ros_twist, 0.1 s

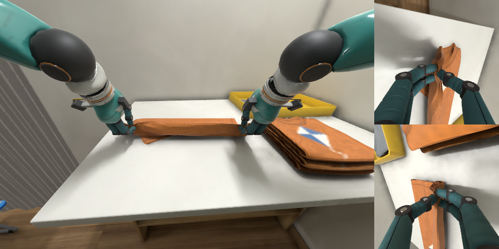R 546 -186 855, 55 1 -84, -84 -1 -55, 0, tips 0 -6 143, 12 7 145, -12 7 145. L 546 186 856, 55 0 -84, 84 1 55, 0, tips 0 9 144, 12 -8 145, -12 -9 145. Base. Head 0 30. Camera 199 0 1060, 87 0 -50, 0 -100 0

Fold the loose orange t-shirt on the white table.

right_twist: {linear: {x: -0.010, y: 0.002, z: -0.011}, angular: {x: 0.00, y: -0.04, z: 0.00}}
right_gripper: {position: 0.000}
right_thumb: {thumb_x: 0.000, thumb_y: 0.000, thumb_z: 0.000}
right_index: {index_x: 0.000, index_y: 0.000, index_z: 0.000}
right_middle: {middle_x: 0.000, middle_y: 0.000, middle_z: 0.000}
left_twist: {linear: {x: -0.007, y: -0.003, z: -0.013}, angular: {x: 0.00, y: -0.04, z: 0.00}}
left_gripper: {position: 0.000}
left_thumb: {thumb_x: 0.000, thumb_y: 0.000, thumb_z: 0.000}
left_index: {index_x: 0.000, index_y: 0.000, index_z: 0.000}
left_middle: {middle_x: 0.000, middle_y: 0.000, middle_z: 0.000}
cmd_vel: {linear: {x: 0.000, y: 0.000}, angular: {z: 0.00}}
head: {pan: 0.00, tilt: 0.00}
